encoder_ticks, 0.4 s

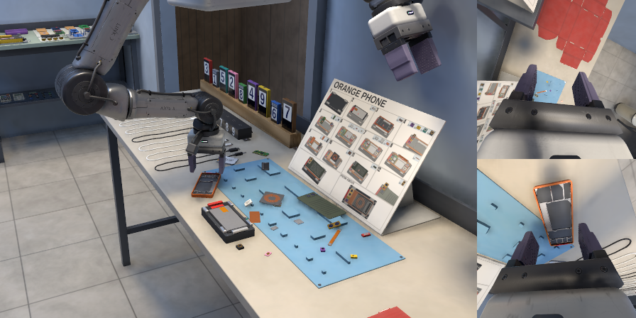R joints -11 38 -75 118 -2 -79 127, 48 -133 60, 0 0 -100, -75 -66 0, 70. L joints 77 -3 -80 73 42 -86 -108, 624 -116 442, 56 0 -83, -1 -100 -1, 63. Torso joints 603. Base. Camera 1060 -900 645, -69 60 -41, 66 75 0
1922,2479,1195,3388,2029,1154,3492,70,2923,2017,1140,2873,2521,1073,818,63,603,0,0,2048

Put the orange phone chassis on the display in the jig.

1914,2466,1191,3370,2016,1162,3513,70,2923,2018,1139,2874,2521,1073,818,63,604,0,0,2048
